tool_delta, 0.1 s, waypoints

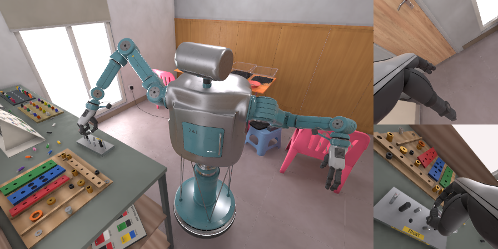R -524 587 795, 0 100 0, -60 0 -80, 0, tips 18 35 106, 19 56 107, 6 43 65. L 579 626 527, 0 100 0, 33 0 94, 96, tips 15 12 123, 21 -106 124, 4 -106 125. Base. Camera 676, -1 56 83, 100 1 0

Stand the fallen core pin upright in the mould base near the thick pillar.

R500500498500500500501t500502498i500498499m500500500 L500500499 B500500500
